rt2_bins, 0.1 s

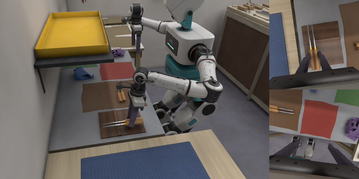R 335 -163 175, 0 0 -100, 0 -100 0, 128. L 495 420 45, 17 0 -98, -2 -100 0, 38. Base. Camera 657 1172 756, -19 -80 -56, -97 22 1

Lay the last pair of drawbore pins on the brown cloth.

0 128 128 128 128 128 128 0 127 125 131 128 127 136 196 128 128 128
